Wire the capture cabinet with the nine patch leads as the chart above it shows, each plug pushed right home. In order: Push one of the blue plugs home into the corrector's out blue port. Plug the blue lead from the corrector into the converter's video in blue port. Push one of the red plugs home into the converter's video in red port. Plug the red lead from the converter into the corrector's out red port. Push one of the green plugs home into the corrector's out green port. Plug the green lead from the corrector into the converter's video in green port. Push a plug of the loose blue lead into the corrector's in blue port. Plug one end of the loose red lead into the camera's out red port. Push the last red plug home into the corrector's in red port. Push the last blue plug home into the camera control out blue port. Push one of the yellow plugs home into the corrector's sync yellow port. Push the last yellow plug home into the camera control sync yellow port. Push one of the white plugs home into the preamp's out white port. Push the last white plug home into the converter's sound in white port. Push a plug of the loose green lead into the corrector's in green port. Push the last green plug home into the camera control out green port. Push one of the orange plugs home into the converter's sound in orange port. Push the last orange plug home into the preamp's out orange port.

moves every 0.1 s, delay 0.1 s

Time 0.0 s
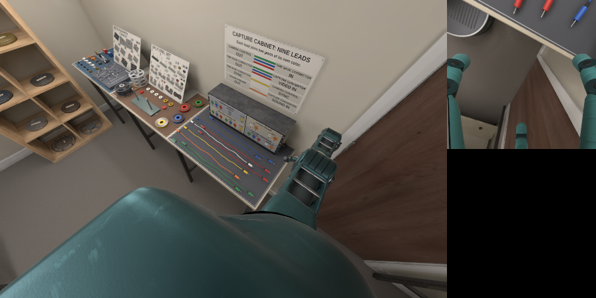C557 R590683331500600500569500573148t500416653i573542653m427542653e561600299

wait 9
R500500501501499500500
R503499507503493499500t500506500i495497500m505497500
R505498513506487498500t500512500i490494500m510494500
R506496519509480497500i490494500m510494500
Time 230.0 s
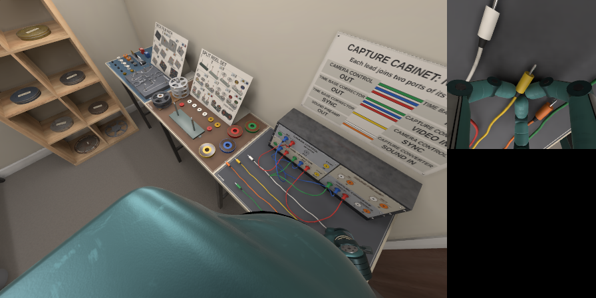C557 R599691258501600500431500428011t500483636i513507636m492505636e523648242

Rm504498500
Rt500502499i498499499m501499499
Rt500505498i495497497m504498497
Rt500507496i492495495m506497494
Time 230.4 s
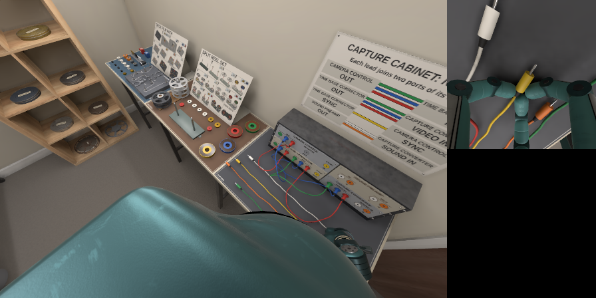C557 R599691258500600500431500428007t500484636i511506635m494503636e523648242

Rt500506497i494496496m506497495
Rt500504498i496498498m504498497
hold
hold
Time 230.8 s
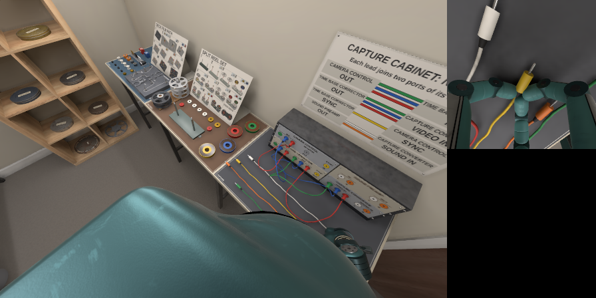C557 R599691258501600500431500428005t500484636i509505635m495503635e523648242

R500496500t500505498i496498498
R500491500
R500485501
R500479503500499500500
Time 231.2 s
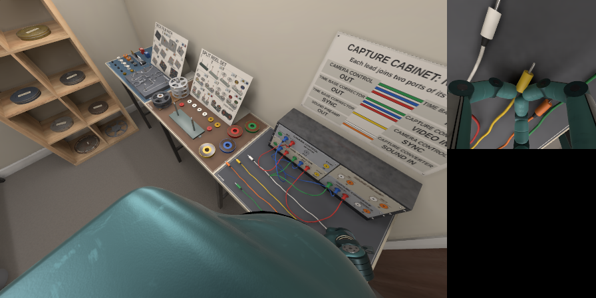C557 R599686258501600500431500428005t500485636i509505635m495503635e523648242

R500471509496494498500
R500466517491486495500
R498467526486477492500
R498471532481470490500
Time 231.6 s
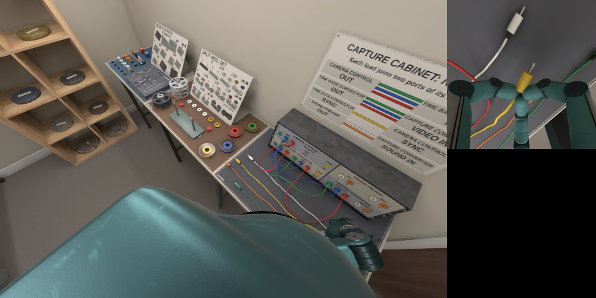C557 R599674265509599488447495416005t500485636i509505635m495503635e527647246

R498477538479467489500
R498481542479466489500t500505497i495497497m505497497
R498487544479466489500t500506497m506497496
R499492545480466488500i494496496m506496495
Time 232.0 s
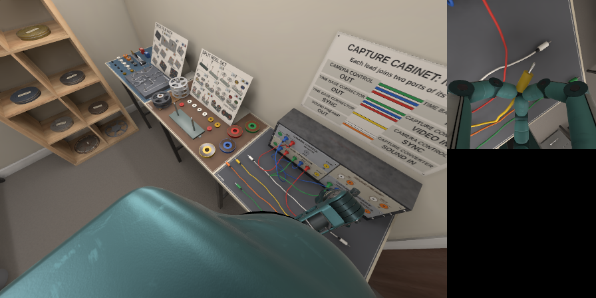C557 R599665281537588469491470405005t500485636i509505635m495503636e529646254

R499498545480466488500t500507496m507496495
R500503544480466489500
R502510541480466489500
R504516537480467489500
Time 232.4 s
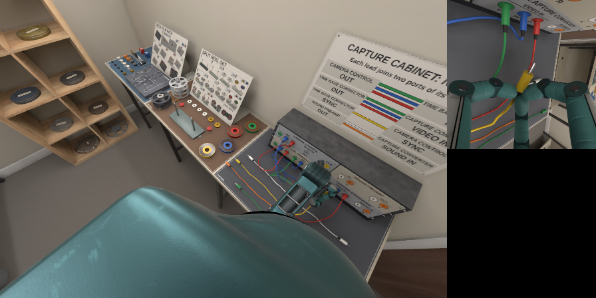C557 R600666300567569471528441424004t500485637i509505635m495503636e526645261

R505524531484474491500
R506529526490481493500
R506527517495490497500
R505521509
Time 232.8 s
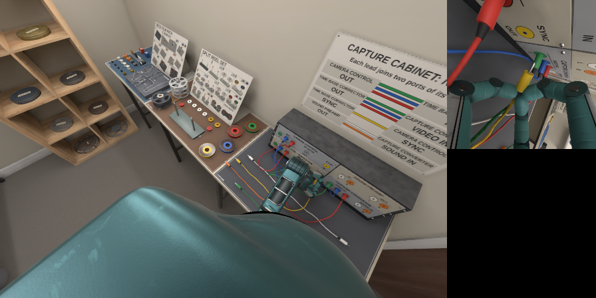C557 R604677312580556481540426447004t500485637i509505635m495503636e524645262

R504512504t500506497m506497496
Rt500505497i495497497m505497496
R500500500
hold
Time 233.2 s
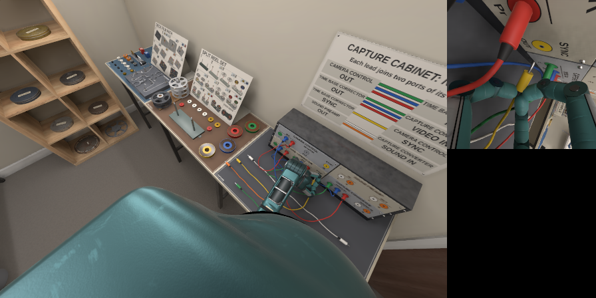C557 R604679313580557482540426446004t500485637i509505636m495503636e525645263

hold
R503500503500499499500
R506500506500498499500
R507500507
R506500506
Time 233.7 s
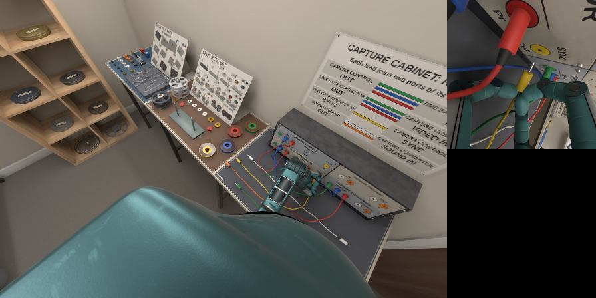C557 R606679315581556483541426447004t500485637i509505636m495503636e526644264

R505499505
R505499504t500506496i494497496m506497495
R503499504t500507496i493496496m507496495
R502499504500499500500i493496495
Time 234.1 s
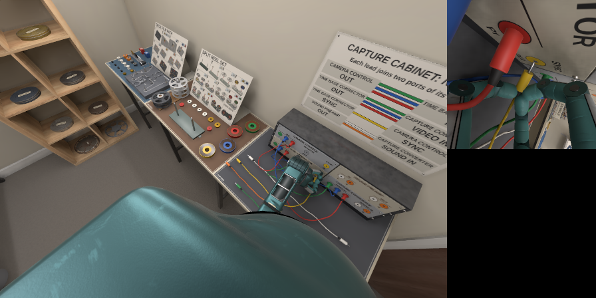C557 R608679317581556483541426447004t500485637i509505635m495503636e528644266

R500498503501499499500
R499497503501498499500
R497496504501497498500
R497495504502496498500
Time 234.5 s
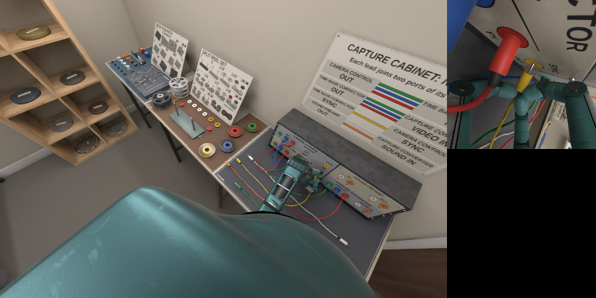C557 R607678318582555486541425448003t500485637i508505635m496503636e527644265

R496494505503495498500
R496495506502495497500
R496495507502495497500
R497495507502495498500t500508495m507496495
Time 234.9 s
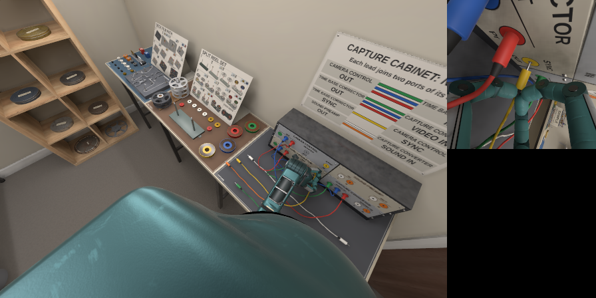C557 R606677319584553493542426448003t500485637i508505635m496502635e524645263

R500496507502497498500
R503497506502498499500
R502498504
hold
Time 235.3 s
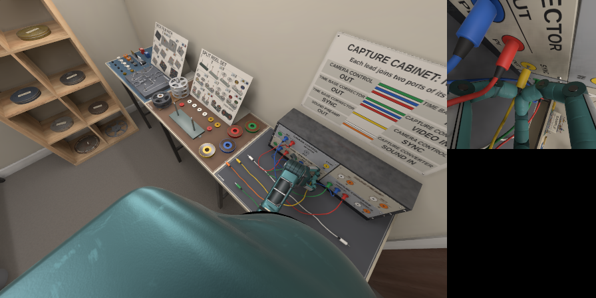C557 R605676320585552497544426448003t500485637i508505635m496502635e524646262

hold
R501499502
R500499501501499499500t500505496i497498498m502499497
R500500501508492498500t500501498i503502500m494503500
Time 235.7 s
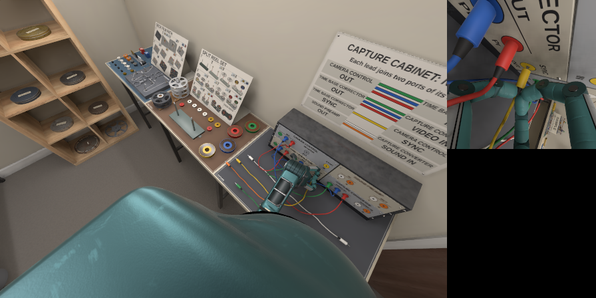C557 R605676321586552500544427448003t500485637i508505635m496503635e524646261

R500501502515485498500t500497499i507504502m489506501
R501500502518482497500i508504502m488507502
R502501502519482497500t500496501m489506502
R502503502518482497500t500497501m495503501
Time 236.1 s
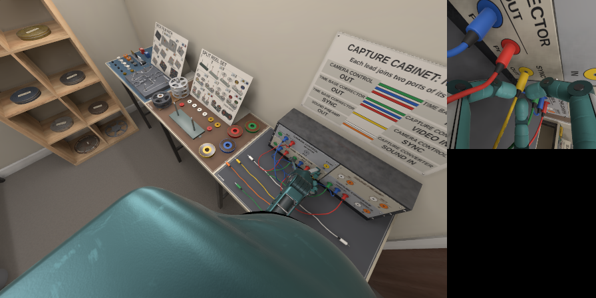C557 R605676323584545531554438444018t500482636i515508636m485509637e518648251

R502503503518481497500t500498500m499500500
R501503503518481497500
R502502503518483496500t500503500i498499500m503498500
R503500503515489494500t500503499i497499498m502499498
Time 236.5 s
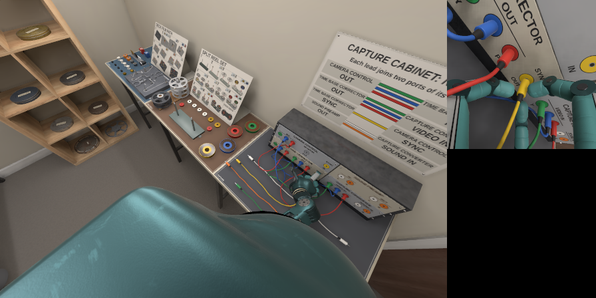C557 R606677324573529562567450445021t500481636i516509637m484509637e518649247

R503499504510495492500t500507497i492495495m507496495
R501500503505499495500t500504500i496498500m504498500
Rt500503501
Rt500499500i500500501m500500501
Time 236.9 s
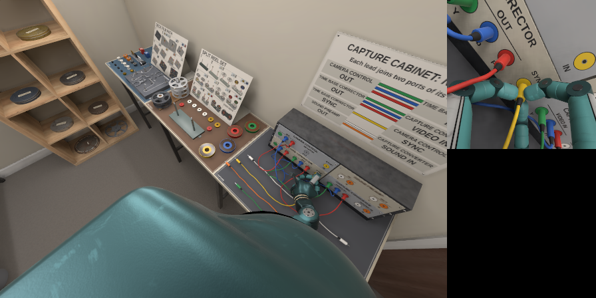C557 R607676325572517567565451442010t500486636i511506636m488507636e518649247

Rt500508494i489494492m511494492
R501500501t500514490i482490485m518490485
hold
Rt500513491i482490485m517490485
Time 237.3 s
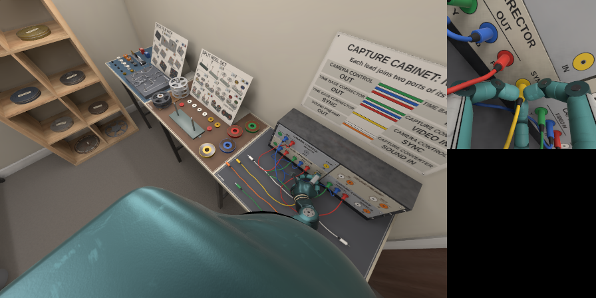C557 R607676325572517567565451442008t500488635i510506635m489506635e518649247

R500502501t500515490i480489482m519489483
R501502502t500516488i478487479m521488480
R502502503t500517487i477487478m522487479
R504502504
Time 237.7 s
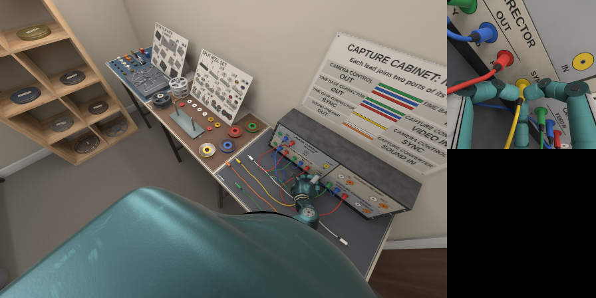C557 R607676326572517567565451442008t500488635i510506635m489506635e519649247

R506503506
R508503508
R509503509
R509503509
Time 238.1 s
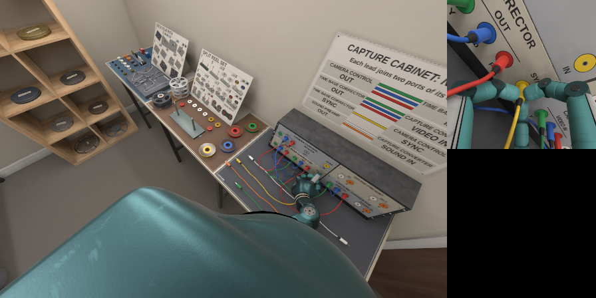C557 R609676327572517567565451442008t500488635i510506634m489506635e521648249

R510503510
hold
hold
R506503506
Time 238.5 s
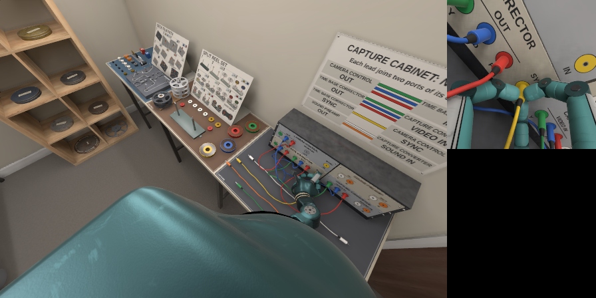C557 R609676328572517567565451442008t500488634i510506634m489506634e522648250

R503503503t500513491i482490486m518490486
R502502502t500505497i493496496m507496496
R501502501t500499500i499500500m501500500
R500501501t500498500i501500500m499500500
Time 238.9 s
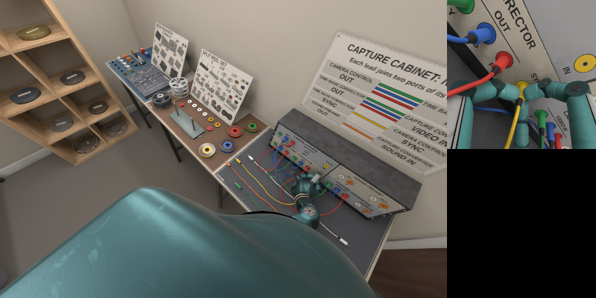C557 R608676326572517567565451442008t500487635i510506635m489506635e520648248

Rt500498500i501501500m498501500
R500500500t500498499i502501499m498501499
R498500498t500494500i506503500m495503500
R492499493499500501500t500494501i507504501m494503501
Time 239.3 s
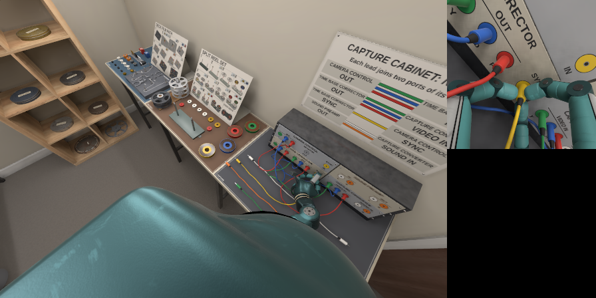C557 R607676326572517567566451443014t500484634i513507634m486508635e519648247

R487499488497500503500
R482497483495500505500
R480493480493500505500t500499501i501501501
R484485481492498495500m499501501
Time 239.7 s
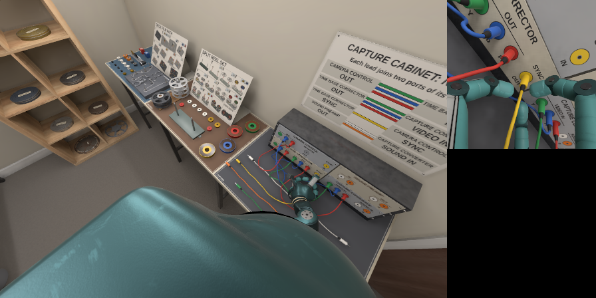C557 R599674318570527566569450447025t500479636i518511636m482510636e512649243

R489477485491494482500
R487469487488489471500
R481466489485486464500
R475470494482483463500
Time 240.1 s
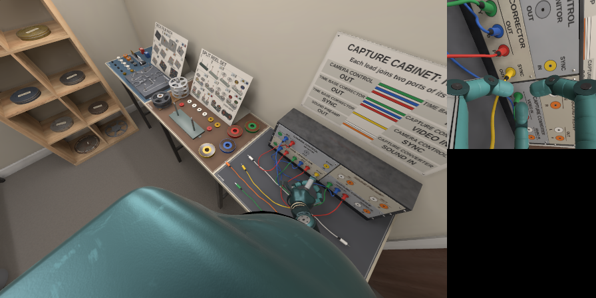C557 R594662314567512573550420467026t500479636i518511636m481511637e504649240

R470476499480480465500
R466483505480478468500
R463488510480477470500
R462493513481476471500
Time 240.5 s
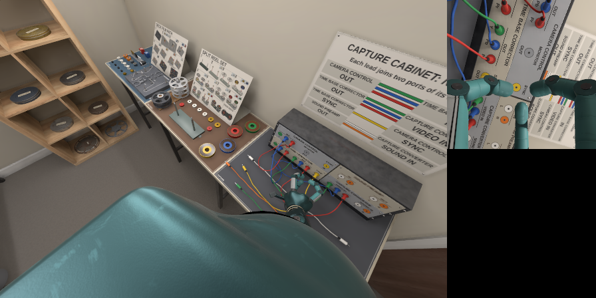C557 R579654316545508589508400505026t500479636i518511636m481511637e497648236

R461496515481475473500
R460500517482473474500
R461502519483472475500
R462504521483472476500
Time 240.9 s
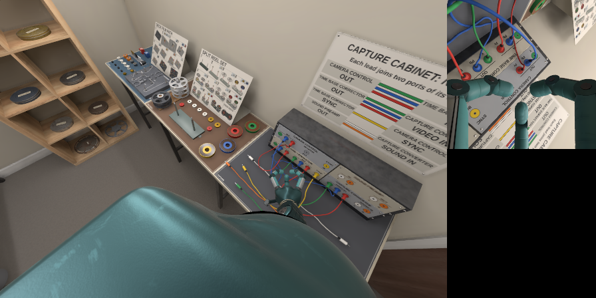C557 R559654324509525596457414526026t500479636i518511636m481511637e498648233

R463506522484471476500
R463508522485470477500
R463509522485470477500
R464509523485471477500
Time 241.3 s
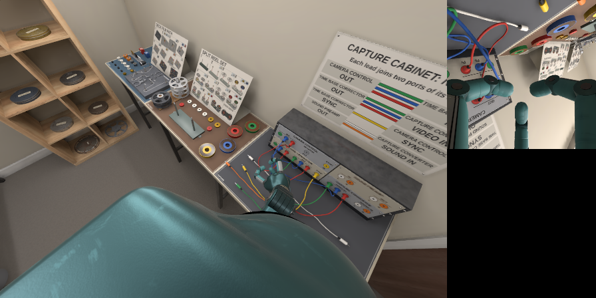C557 R544658332484545588424437519026t500479636i518511636m481511637e505649237

R465510523486471477500
R467511523485470477500
R469512523484471477500
R472512522484472477500
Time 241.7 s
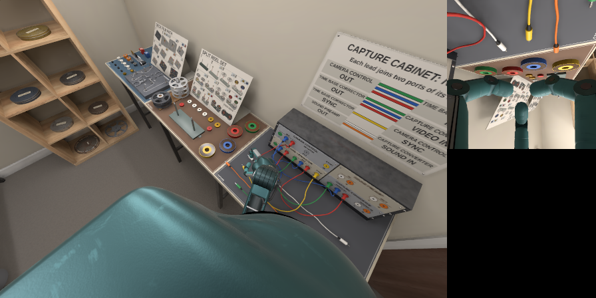C557 R527664343471575560405473487026t500479636i518511636m481511637e511649249

R475513521483473477500
R480513519482475477500
R484512517481476478500
R490512514479479480500
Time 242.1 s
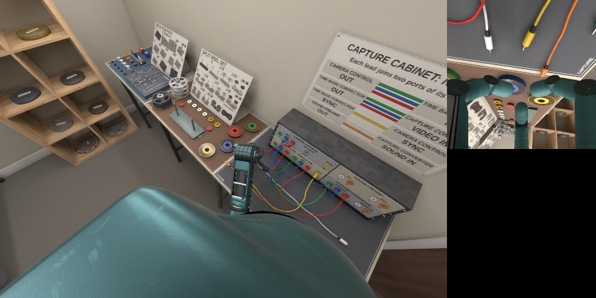C557 R519670350483595526411497455026t500479636i518511636m481511637e510646266

R494511512479483482500
R498508509483487486500
R500505506487491490500
R501503502493495495500
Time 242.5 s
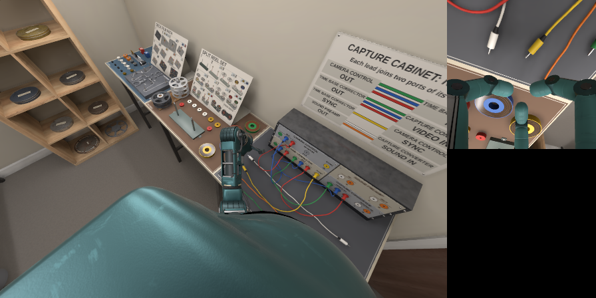C557 R519674352500600500420500440026t500479636i518511636m481511637e507640279

hold
R500500499500500500500
hold
R501501499500501500500t500497500i502501500m498501500
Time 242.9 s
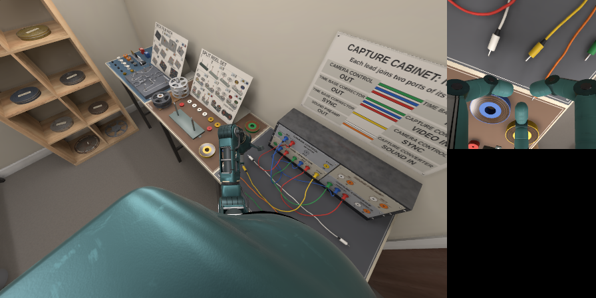C557 R519674352501600500420500440026t500479636i518511636m481511637e507640281

R506508491500506500500
R511515481500511500500i502501500
R513518476501514500500
R514518476501514500500
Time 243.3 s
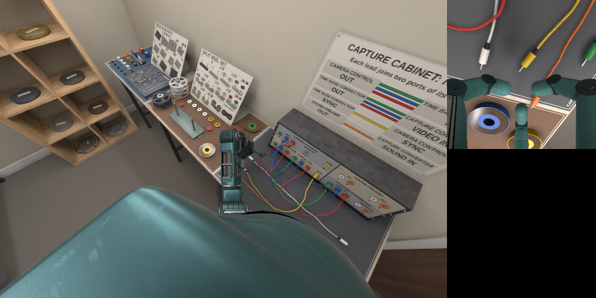C557 R523680344500600500411501454031t500476636i520512636m479512637e508643275

R514518477500514500500
R512518479499513500500
R507517487500508500500
R503515495500503500500
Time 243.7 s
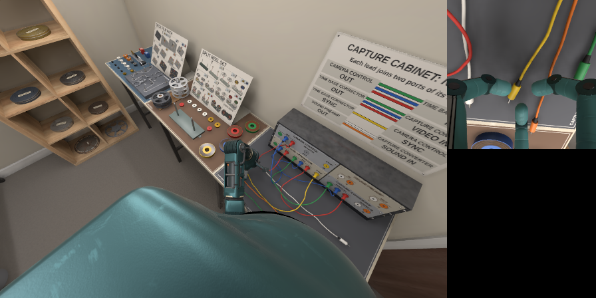C557 R528688337500600500405500468031t500476636i520512636m479512637e509645267

R500513499
R500509500
R500505500
hold
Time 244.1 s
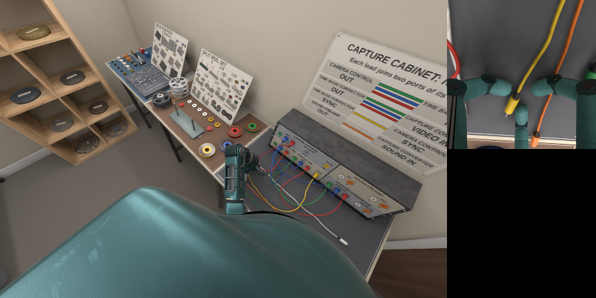C557 R528691337500600500405500468031t500476636i520512636m479512636e509646267

Rt500504500i498499500m502499500
Rt500506500i496498500m504498500
hold
Rt500504500i496498500m504498500
Rt500503500i496498500m504498500
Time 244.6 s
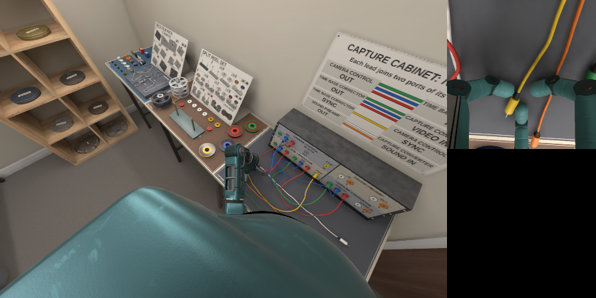C557 R528691337500600500405500468023t500482636i517510636m482510636e509646267

Rt500503500i496498500m504498500
Rt500503500i496498500m504498500
Rt500504500i496498500m504498500
Rt500501500i496498500m504498500
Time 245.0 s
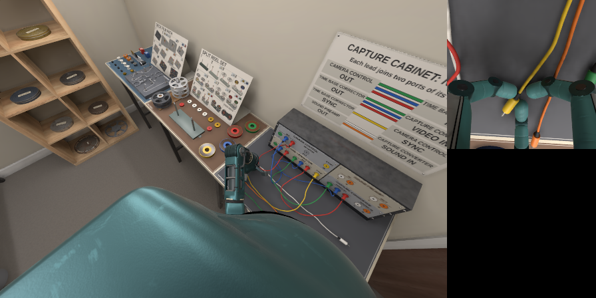C557 R528691337500600500405500468014t500485636i513508636m486508636e509646267

Rt500498500i496498500m499500500
Ri496498500
Ri496498500
Ri496498500
